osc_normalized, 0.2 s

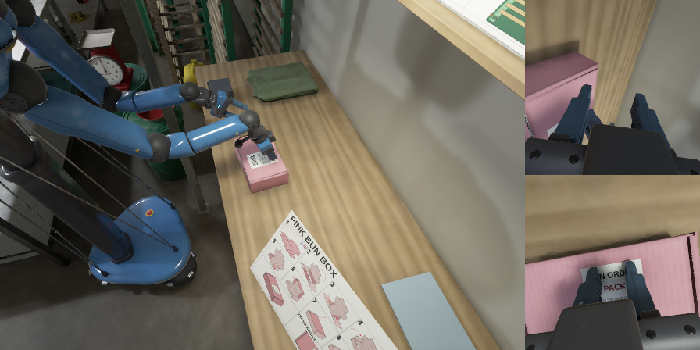R 694 -279 92, 38 -7 -92, -18 -98 0, 32. L 656 -91 182, 77 -32 -55, 55 -10 83, 50. Base. Camera 306 -926 970, 28 52 -81, 88 -48 -1

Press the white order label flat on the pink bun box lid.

[-0.022, 0.006, 0.044, 0.000, 0.000, 0.000, 0.32, 0.000, 0.000, 0.000, 0.000, 0.000, 0.000, -0.07, 0.000, 0.000, 0.000]
